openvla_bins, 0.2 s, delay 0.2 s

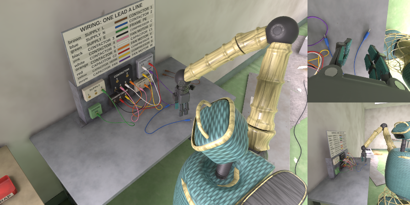R 153 37 1497, 3 69 73, 34 67 -65, 49. Base. Camera 1193, 0 -70 -72

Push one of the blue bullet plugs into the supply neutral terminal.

129 129 128 129 130 131 111 128 128 128
